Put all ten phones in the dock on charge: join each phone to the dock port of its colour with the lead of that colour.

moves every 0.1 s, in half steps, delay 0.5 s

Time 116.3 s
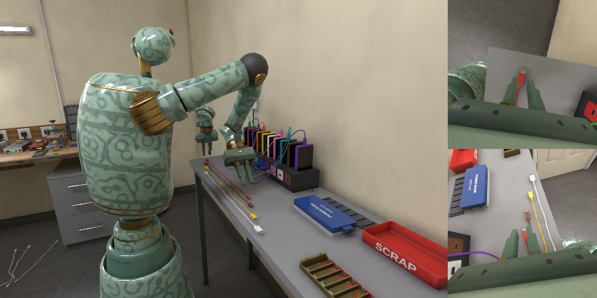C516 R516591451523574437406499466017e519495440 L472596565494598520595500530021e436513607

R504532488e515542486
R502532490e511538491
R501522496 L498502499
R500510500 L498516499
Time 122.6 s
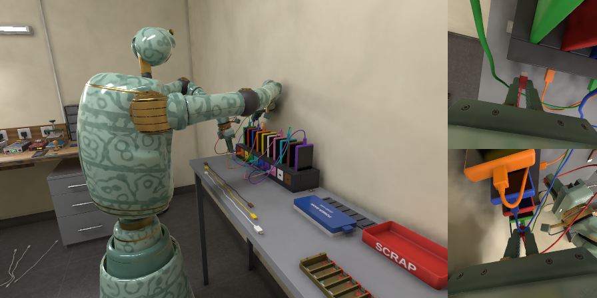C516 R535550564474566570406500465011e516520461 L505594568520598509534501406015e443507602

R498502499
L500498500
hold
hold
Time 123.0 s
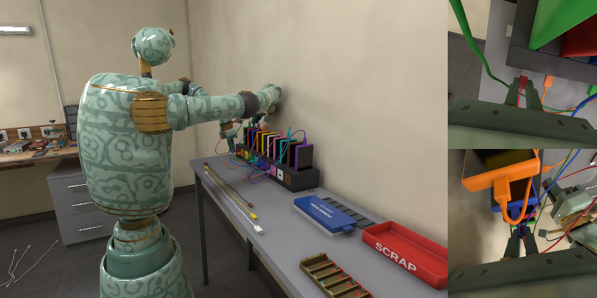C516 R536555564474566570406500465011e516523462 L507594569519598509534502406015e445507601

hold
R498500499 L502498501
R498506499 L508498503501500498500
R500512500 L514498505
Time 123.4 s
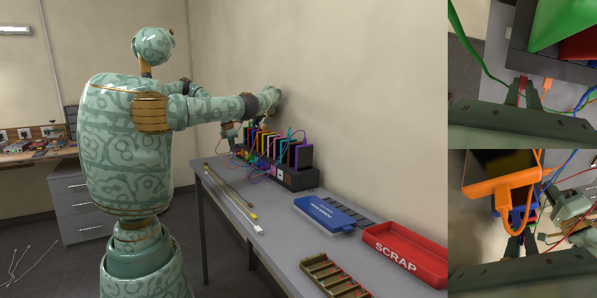C516 R536556564474567570406500465011e516524461 L508594569519598509534502406015e445507601

R500518500497500500500 L520498507501500496500
R499524502494500498500 L525498510502500494500
R499528502494500498500 L526498511503500492500
R499528502494500498500 L525498510503500492500
R500528500
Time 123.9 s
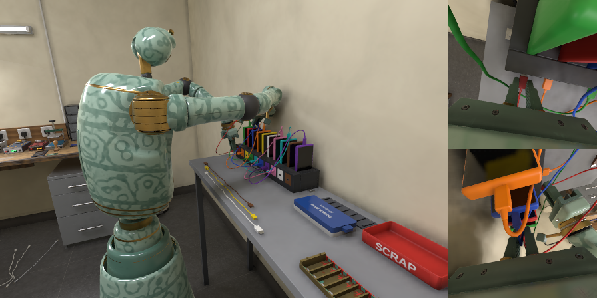C516 R536557564474566570406500465011e516524461 L509594569519598509534502406015e446507601

R500528503
L525498510
hold
hold
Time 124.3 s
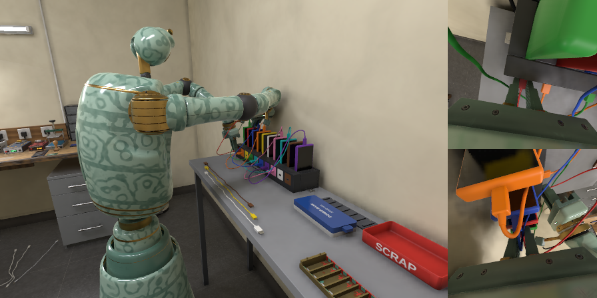C516 R535558564475568569406501466011e515524462 L511594570519598509534502406015e447508600

hold
R500514500499498502500 L511498505501500496500
R501504498502498504500 L500498500499500502500
R501500498 L498498499
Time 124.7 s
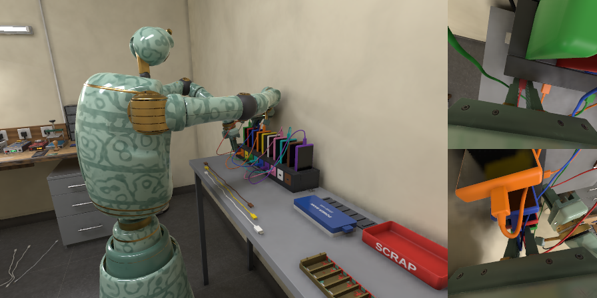C516 R535558564476568569406501466011e515525462 L511594570519598509535502406015e447508600

R500500500502500501510 L498498499500500500510
hold
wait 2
R501498496 L498496499
R507482480 L494472498
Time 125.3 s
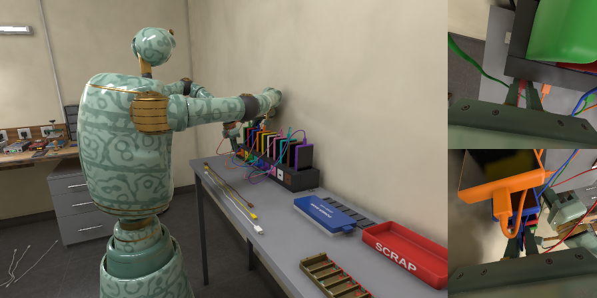C516 R536558564474567570406500465011e516525461 L511594570518598509535502406015e447508600

R509462462500500500496 L483448500500500500496
R501442450494500498500 L460442511
R486432446486500495500 L437452527500498500500
R473434437479498492500 L417464542500488500500e406504537
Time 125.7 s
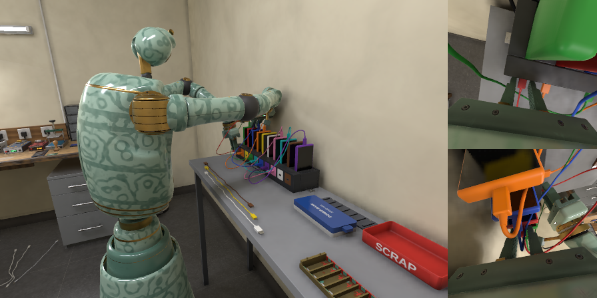C516 R536558564474567570406500466021e516525461 L511594570518598509535502406025e447508600

R465444424474498489500 L410472545500478500500e397516536
R467466407471500489500 L413480537502470501500e406524530
R471490392471500489500 L425486528502466501500e423526520
R474508387471498489500 L440492512502462501500
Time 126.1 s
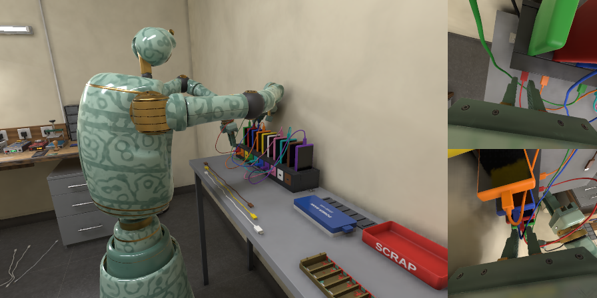C516 R537551557475568569406500466017e519521454 L507585571518598509535502406021e441503602

R474516387470498491500 L456494496500462500500
R474516387470500491500 L467494484500464500500
R474516387471500489500 L470496479500464500500
R474516387471498489500 L473498476500464500500
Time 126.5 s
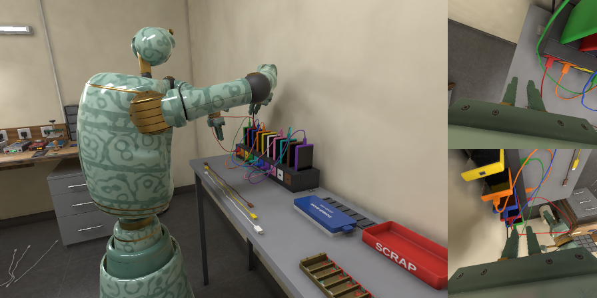C516 R530540542480580556406501466017e522507442 L489579579518598511547501412021e421505610

R475516385470498491500 L474498477500464500500
R474514387470500491500 L474498477500464500500
R474514387471500489500 L474498475500464500500
R475518385471498489500 L476498476501464498500
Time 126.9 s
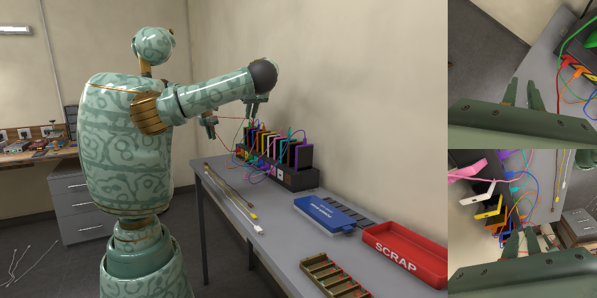C516 R525542519486591539406501466017e523500426 L479578579514598515569501428021e414508611

R480524386468498490500e477472452 L478500475501464498500
R483534391464500489500 L483506471498464499500
R486540400463500487500 L487510469497462500500
R491546411463500487500 L495514465500464500500
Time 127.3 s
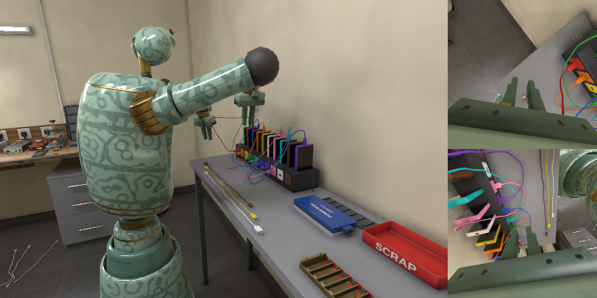C516 R520546496493598520406501465017e521494412 L474577575509598519586502449021e416507611

R497550420463500487500 L501520464500464500500
R502558431463498487500 L506522460498464499500
R503560439465498488500 L506524460498462499500
R506562443465500488500 L506524460500462500500
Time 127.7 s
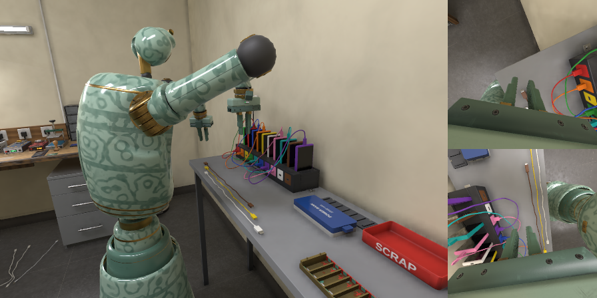C516 R515551472501600498406501465017e516489401 L470578569505598521596501473021e420507610

R506562443466500486500 L506524460500464500500
R506562443464500485500 L507528461498466499500
R505562447466498486500 L507536466498468499500
R504566459472498491500 L503546478498478499500
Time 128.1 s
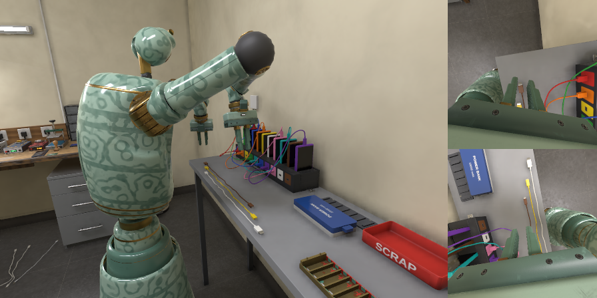C516 R514562455511596473407500464017e516488402 L469581562500598521600500500021e431509608

R502568472483500493500 L501548488500490500500
R500566486491500496500 L498532496
R499556494
R498534499
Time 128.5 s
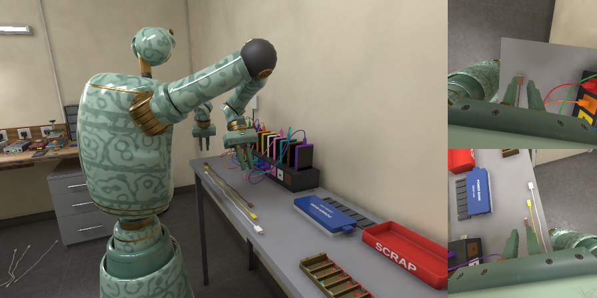C516 R515576443519584449407500465017e519491412 L471587554495598521597500526021e442514604

L500498500
hold
hold
hold
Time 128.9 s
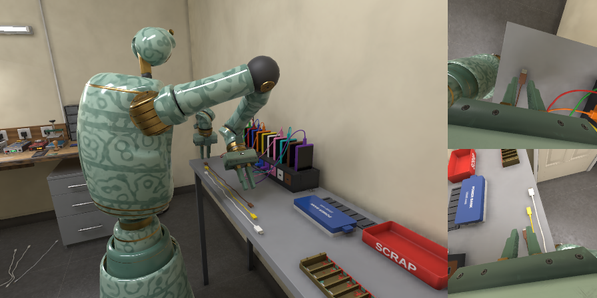C516 R516590437524574438407500464017e524500422 L471596550492598520593500536021e447520602

hold
hold
R502498501
hold
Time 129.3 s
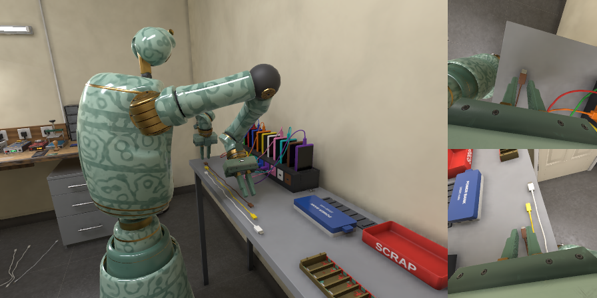C516 R516594437524574437407500464017e524504423 L471596550493598520593500536021e447520602

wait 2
R497500500 L499500502
R498500503 L499500504 B500498500
R499500509 L499500509 B499496500
R498500513 L498498513 B498494500
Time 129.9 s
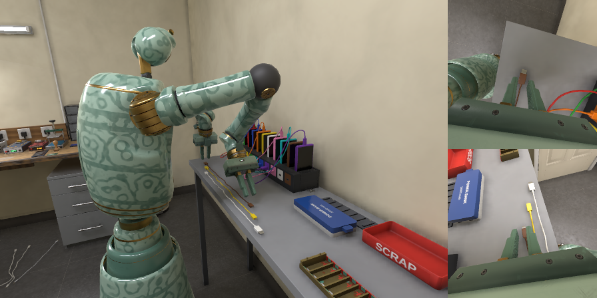C516 R516594437524574438407500464017e524504423 L471596551493598520593500536021e447520602

R496498517 L496498517 B498492500
R496498519 L496498519 B498490500
R498500523 L498500523 B497488500
R498500528 L498500528 B496487499
R495500528 L495498528 B496485499
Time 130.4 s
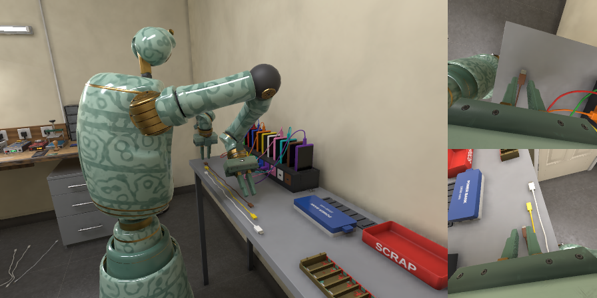C516 R516594437524574438407500464017e525504423 L472596551493598520593500536021e446520602

R495500531 L495498531 B496485500
R498500530 L497500532 B496485500
R496498534 L496500534 B496484499
R495498531 L495498531 B496484499
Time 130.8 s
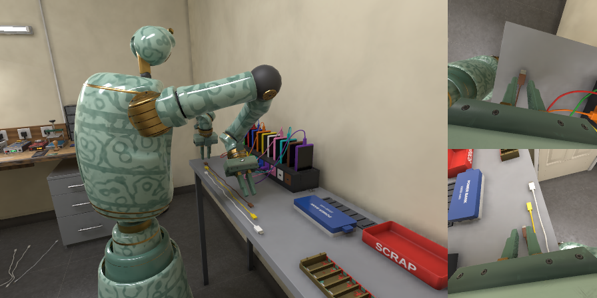C516 R516594438524574438407499464017e525504423 L472596551492598520593500536021e443519600

R497500529 L497498529 B496485500
R497500529 L497500529 B496486500
R495500528 L495500528 B497486500
R497500525 L496498524 B497488500
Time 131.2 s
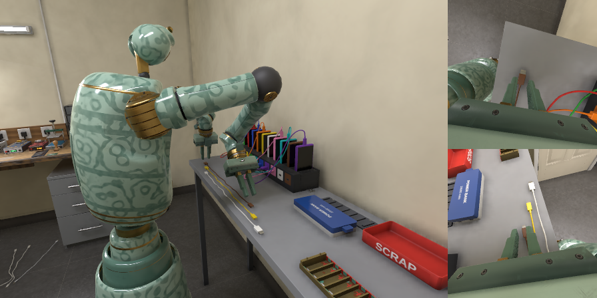C516 R516594437523574437407499464017e525505422 L472596551492598520593500536021e437519596

R498500520 L498498520 B497490500
R497498518 L497498518e485492504 B497491499
R496498512 L497500515 B498493500
R500498507 B499495500
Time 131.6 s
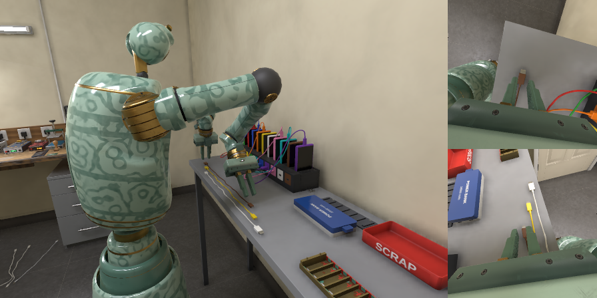C516 R516594437523574437407499464017e525506421 L472596551492598520593500536021e432518591

R499500504 L499500504
hold
hold
hold
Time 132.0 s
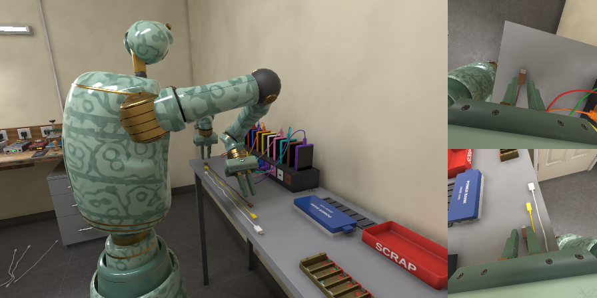C516 R516594437523574437407499464017e524507420 L472596550493598520594500535021e428518588

hold
R498516496 L498514499
R497530493 L498528499498502499500
R498530496 L498530499
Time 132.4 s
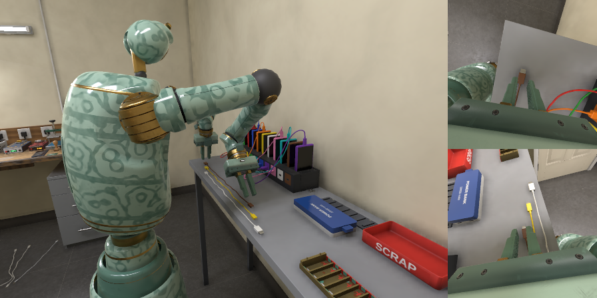C516 R516594437523574437407499464017e524507420 L472596550492598520594500535021e428517587

R498522499501498498500 L498522499
R498518499 L498518499
R498514499 L500514500
R500508500 L500508500
hold
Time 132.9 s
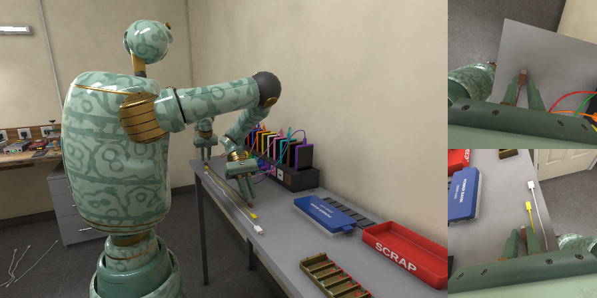C516 R516598436523574437407499464017e524510420 L472599550493598520594500535021e428519587

hold
R500502500500500500483 L498502499500500500479
hold
L500502500
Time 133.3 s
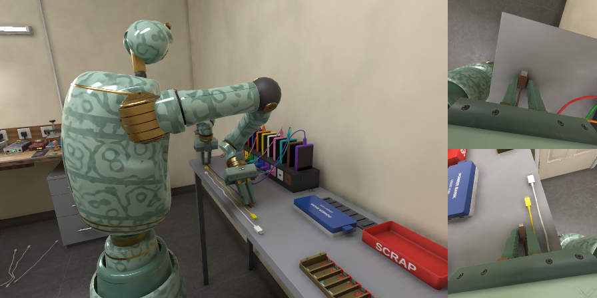C516 R516602436525574438407500463017e525513421 L472603550493598519594500535021e429521587

hold
R499488502 L501488498
R497464508 L503460492
R495436511503500502500 L506430485500502500500
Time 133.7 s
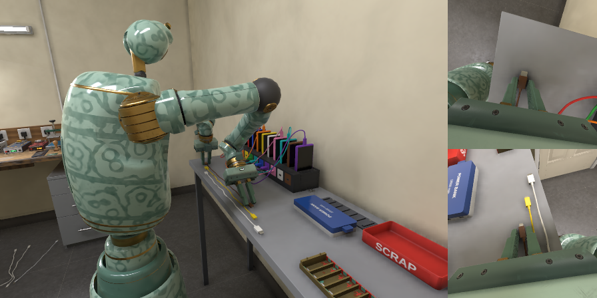C516 R516602436525574438407500464011e524513421 L471603550493598519594500535019e429521587

R496416512508500503500 L509412477500510500500
R499416512515502506500 L513414468502518501500
R500432510525502510500 L516430460502528501500
R503448509530500513500 L520442453502536501500
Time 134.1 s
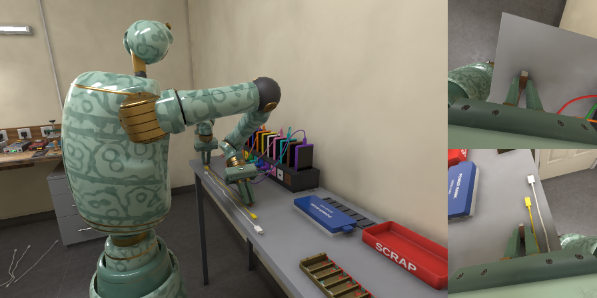C516 R516600437525574438407500463011e524512421 L472602550493598519594500535015e429521587

R505454511532500513500 L521446452500538500500
R504454512534502514500 L523450450499538502500
R504452512534502514500 L523454446499538502500
R505454511532500513500 L528460439500538500500
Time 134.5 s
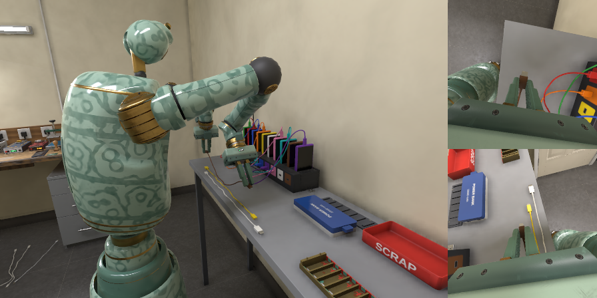C516 R515584439522580444407501464011e523500416 L474585545495598520597500526015e430513586

R506454509532500513500 L532468430500538500500
R509458504534500514500 L539478420500536500500
R516460501534500514500 L547488408499536502500
R521464498534500514500 L550498401499536502500
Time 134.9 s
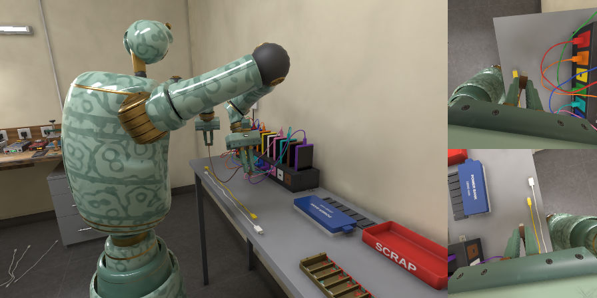C516 R516574442514593466407500464011e524494398 L479574534500598521600501499015e438505582

R526468494534502514500 L551504399498534499500
R530470489534502514500 L548506399498532499500
R535472485532500513500 L551506399498532499500
R539472483532500513500 L551506399498534499500
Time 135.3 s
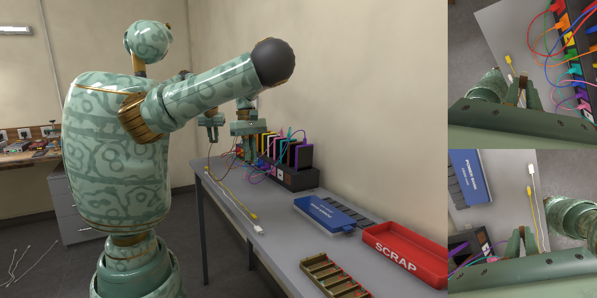C516 R518564443505599489407501464011e522495381 L486568519505598521596501472015e451499573

R540474481534500514500 L551506399498534499500
R540472481535502512500 L551506399498534499500
R537472482535502512500 L551506399498532499500
R539470483534500514500 L554510401498532499500
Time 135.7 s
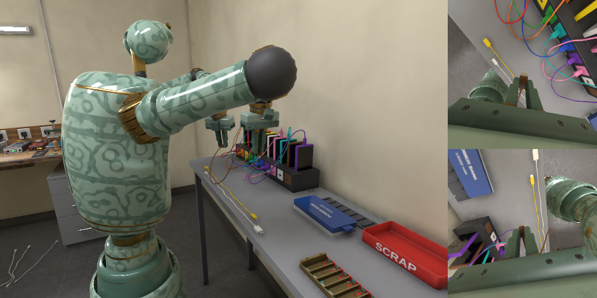C516 R524557442495599514406500465011e518500364 L497569498509598520586502449015e468498556

R539470483532500513500 L560516407498534499500
R540470481532502513500 L569528421498536499500
R538470480532502513500 L577546442497534498500
R534472482531500512500 L581560468497530498500
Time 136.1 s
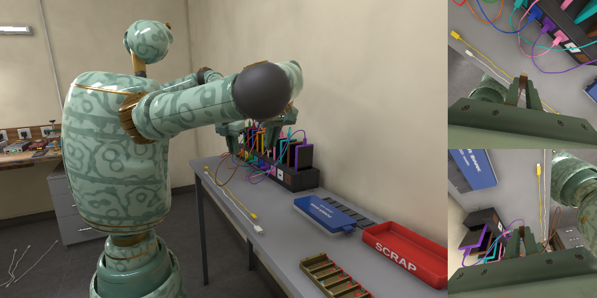C516 R533552438487591538406501465011e512507352 L508570477513598517571503430015e479499537

R528478488526500508500 L581568493500526497500
R517484493515500506500 L577566512500520497500
R507492497506500502500 L567556522500512497500
L555542529
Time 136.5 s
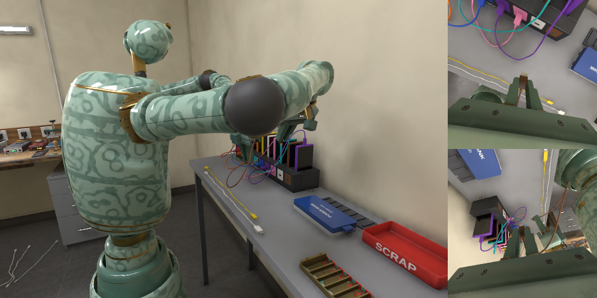C516 R541545433479578559406500466011e509512346 L520574458516598513551503414015e485502518

R497500500500500500500 L544530535
L529518532
hold
hold
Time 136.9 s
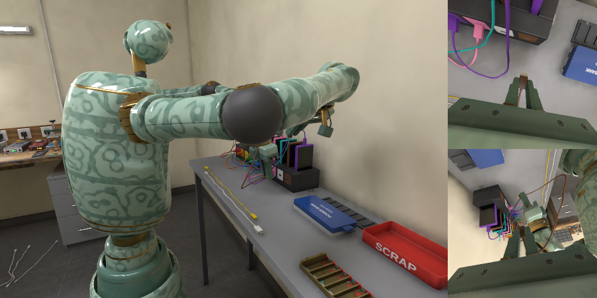C516 R547541431474567570406500466011e507515344 L536588456518598509536502407015e487514509

hold
hold
hold
hold
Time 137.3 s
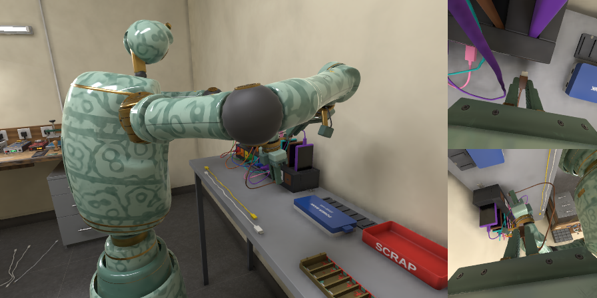C516 R547541431475566570406500466011e507515344 L544593462519598509535502406015e487520508

hold
R497500500
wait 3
L513500506
L524500512498502499500
L522500510
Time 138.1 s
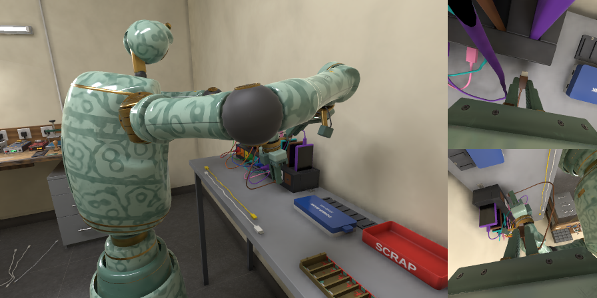C516 R546542431474566570406500466011e507515344 L544593462519598509535502406015e487520509

L517500507
L515500506
L517500507501500498500
L519500508502500497500
L525500510502500494500
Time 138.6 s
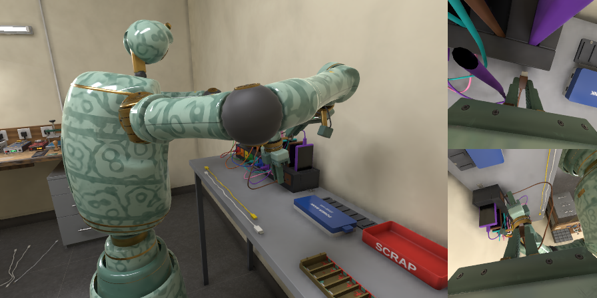C516 R546542431475566570406500466011e507515344 L547594463519598509535502406015e487521508

L526500511
L525500510503500492500
L526500511
hold
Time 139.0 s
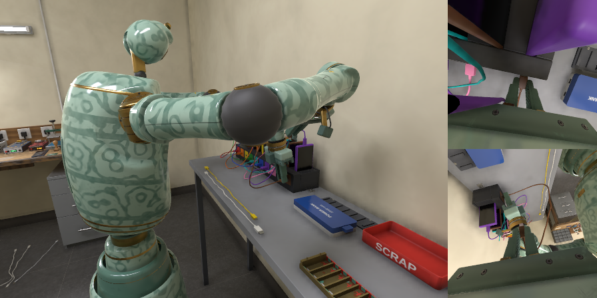C516 R546541431475566570406500466011e507515344 L550593464519598509534502406015e487522506

hold
L511500505500500497500
L500500500497500500500
L498500499499500502500
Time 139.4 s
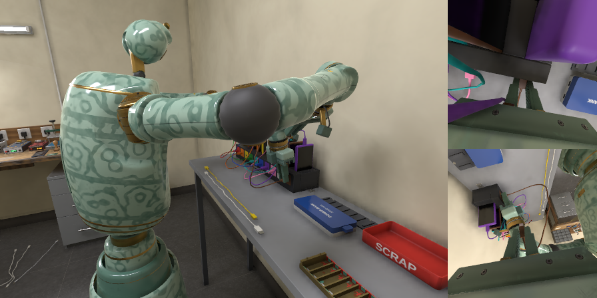C516 R545541431475567570406501466011e507515344 L551593465519598509534502406015e487523504

L498500499499500502510
hold
hold
hold
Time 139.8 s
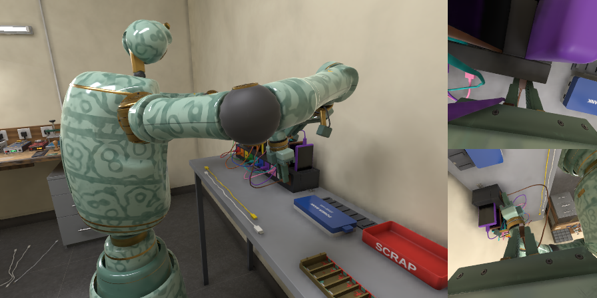C516 R546541431475566570406500466011e507515344 L551593465518598509534502406015e487523504

L497494500
L492470497
L483446493501500498496
L459438486501498498500
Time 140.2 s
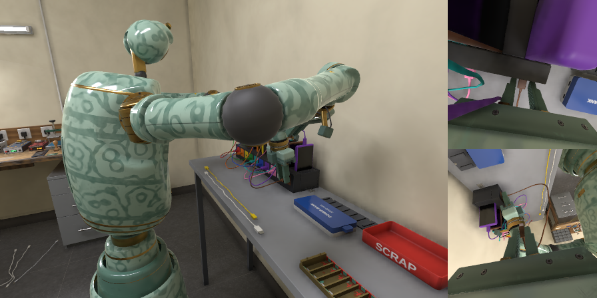C516 R546542431475566570406500466011e507515344 L551594465518598508534502406025e487523505

L433444478500496500500e496454537
L412452475499492502500e495454535
L402458480500488500500e491454538
L397464497502478501500
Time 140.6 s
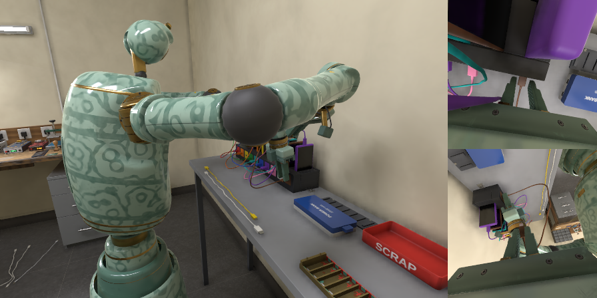C516 R546542431474566570406500466011e507515344 L550590464518598508534502406025e487521506

R499498504 L401470516500468503500
R508494527 L411478533500462503500
R517492553 L421484543500460503500
R525490576 L432490552500460503500
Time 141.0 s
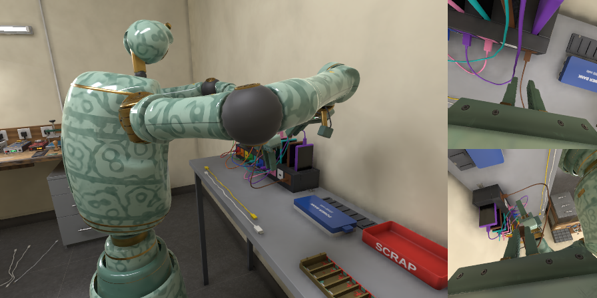C516 R546542431474566570406500466011e507515344 L536579460518598509538501408021e487511513

R530490589 L440494558502462501500
R533488596 L447500566502462501500
R533488596500502497500 L453502572502460501500
R533488596e538482590 L456504574499460502500
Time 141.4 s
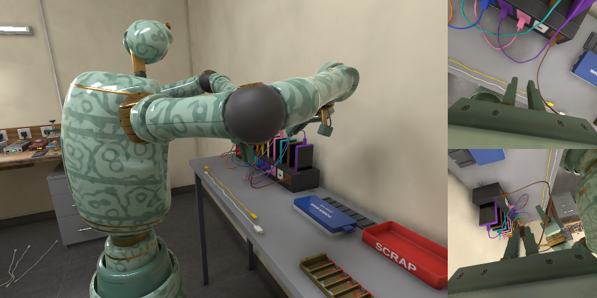C516 R547541434474566570406500465011e509515345 L516573464516598513558501419021e484502522

R535490597e533482596 L456504574500460500500e473510567
R536498596 L456506574502460501500
R533512589 L460506572502462501500
R528530568 L460504572502462501500
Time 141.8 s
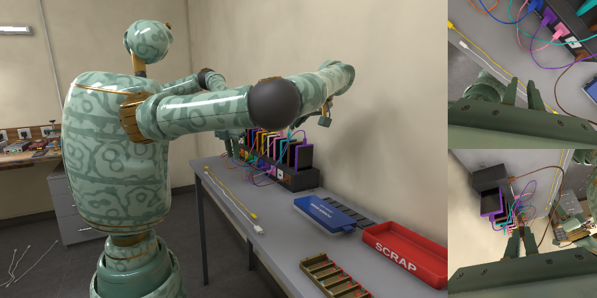C516 R554539453474567570406500465011e518513359 L505572476512598517578501437021e481500533

R522544545 L457502572502462501500
R512548521 L457502572502462501500
R503544507 L458504571500462500500
R500526500 L458510571500462500500
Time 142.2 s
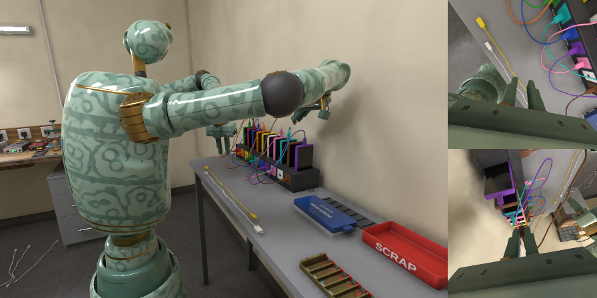C516 R562538473474567570406500465011e526510379 L496573492508598519593500462021e475501547

L460518572502462501500
L461530573502462501500
L461544573502462501500
L466558566500466500500
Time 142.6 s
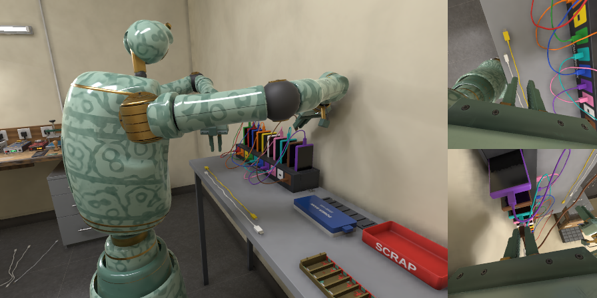C516 R566547481475567570406500466011e528514392 L487574507502598520599500489021e466502561

L473566557501472498500
L482564536503482500500
L491556516502492501500
L498534503500498500500
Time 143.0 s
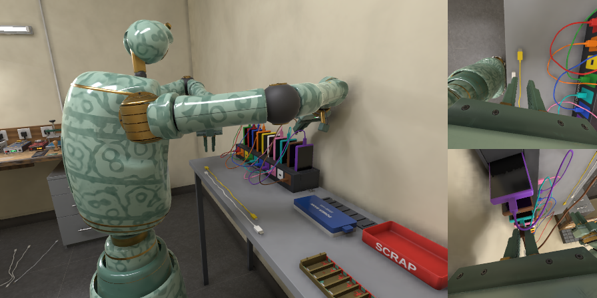C516 R566549481475567570406501466011e528516391 L479579523496598520599500517021e453506573

L500512500
hold
R498500499
hold
